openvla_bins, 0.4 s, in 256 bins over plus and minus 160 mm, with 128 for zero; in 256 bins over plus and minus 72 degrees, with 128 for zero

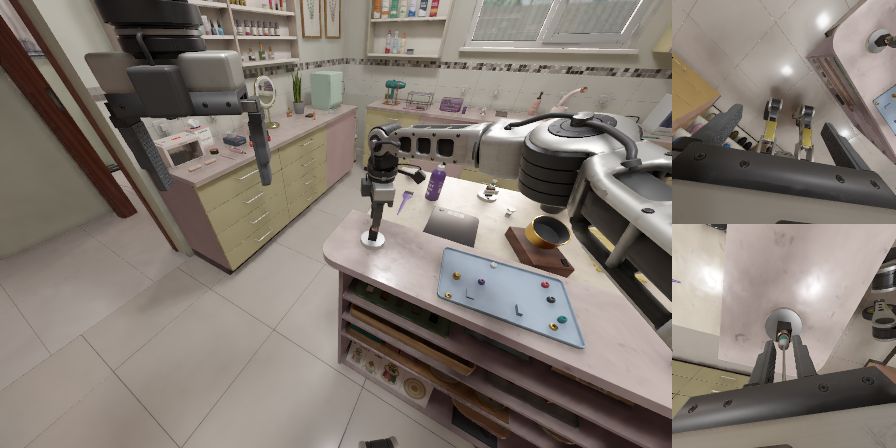R 106 -16 603, 0 78 63, 1 63 -78, 24. L -148 -58 274, 0 77 64, 99 -7 9, 110. Base. Camera 1194, 0 -77 -64

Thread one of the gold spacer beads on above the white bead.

138 126 126 128 128 128 55 128 128 128 128 128 128 255 128 128 128
